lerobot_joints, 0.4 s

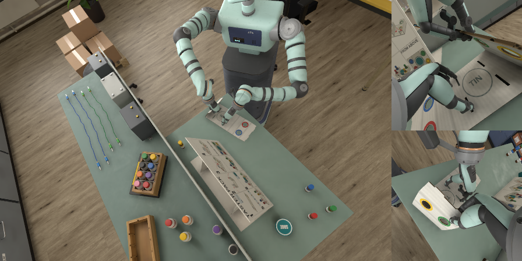R joints 123 32 -116 70 -66 70 134, 560 -44 89, -13 -45 -88, 25 84 -47, 0, tips 13 36 104, 14 45 106, 5 38 53. L joints 61 37 -45 103 68 -86 76, 555 40 14, -5 -20 -98, -96 29 -1, 46, tips 14 1 104, 12 -80 106, 5 -36 62. Torso joints 191. Base. Camera 1099 310 1092, -34 -34 -88, -40 90 -19
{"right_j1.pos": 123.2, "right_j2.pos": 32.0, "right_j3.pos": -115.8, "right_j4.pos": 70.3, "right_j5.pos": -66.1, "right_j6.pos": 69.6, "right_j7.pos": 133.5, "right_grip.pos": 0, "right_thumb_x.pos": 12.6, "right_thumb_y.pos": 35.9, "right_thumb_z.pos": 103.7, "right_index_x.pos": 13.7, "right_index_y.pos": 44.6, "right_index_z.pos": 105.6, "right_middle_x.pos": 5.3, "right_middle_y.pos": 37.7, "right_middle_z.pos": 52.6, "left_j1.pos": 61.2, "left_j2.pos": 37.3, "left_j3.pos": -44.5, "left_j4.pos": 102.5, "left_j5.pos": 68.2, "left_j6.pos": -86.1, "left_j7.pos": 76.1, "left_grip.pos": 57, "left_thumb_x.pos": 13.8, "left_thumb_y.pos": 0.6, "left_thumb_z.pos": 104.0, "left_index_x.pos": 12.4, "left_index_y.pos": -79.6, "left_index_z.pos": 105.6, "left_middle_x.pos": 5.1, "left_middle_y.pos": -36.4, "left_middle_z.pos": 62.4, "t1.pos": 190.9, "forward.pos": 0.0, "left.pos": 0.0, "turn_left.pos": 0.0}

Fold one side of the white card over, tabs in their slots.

{"right_j1.pos": 123.7, "right_j2.pos": 31.3, "right_j3.pos": -116.6, "right_j4.pos": 69.4, "right_j5.pos": -66.3, "right_j6.pos": 72.2, "right_j7.pos": 131.9, "right_grip.pos": 0, "right_thumb_x.pos": 18.7, "right_thumb_y.pos": 64.8, "right_thumb_z.pos": 86.7, "right_index_x.pos": 20.7, "right_index_y.pos": 13.5, "right_index_z.pos": 86.5, "right_middle_x.pos": 5.3, "right_middle_y.pos": 37.8, "right_middle_z.pos": 52.5, "left_j1.pos": 60.7, "left_j2.pos": 36.9, "left_j3.pos": -45.0, "left_j4.pos": 101.9, "left_j5.pos": 67.6, "left_j6.pos": -85.8, "left_j7.pos": 76.2, "left_grip.pos": 38, "left_thumb_x.pos": 16.2, "left_thumb_y.pos": -7.0, "left_thumb_z.pos": 105.3, "left_index_x.pos": 11.9, "left_index_y.pos": -75.1, "left_index_z.pos": 106.0, "left_middle_x.pos": 5.1, "left_middle_y.pos": -36.4, "left_middle_z.pos": 62.9, "t1.pos": 190.5, "forward.pos": 0.1, "left.pos": -0.1, "turn_left.pos": 0.0}
